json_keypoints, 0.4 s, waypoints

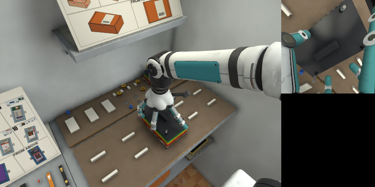R 485 1 103, 1 -3 -100, 1 100 -3, 113, tips 0 -70 147, 112 -37 130, 36 50 147, -36 50 147, -111 -36 131. Base. Camera 186 309 648, 57 -42 -70, -60 -80 -1
{"arm": {"points": [484.3, 4.5, 223.1, 484.5, -65.7, 105.2, 485.4, 67.2, 101.0], "thumb": [0.0, -69.8, 146.6], "index": [112.2, -36.7, 129.8], "middle": [36.1, 50.2, 146.8], "ring": [-36.4, 50.2, 146.7], "little": [-111.3, -35.9, 130.8]}, "base": [0.0, 0.0, 0.000]}

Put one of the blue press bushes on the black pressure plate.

{"arm": {"points": [504.2, 36.1, 243.4, 503.3, -19.0, 123.1, 504.5, 92.4, 123.7], "thumb": [0.0, -72.3, 146.4], "index": [113.2, -37.2, 128.6], "middle": [25.5, 34.9, 146.8], "ring": [-25.2, 34.7, 146.7], "little": [-113.4, -36.4, 128.5]}, "base": [0.1, 0.3, 0.000]}
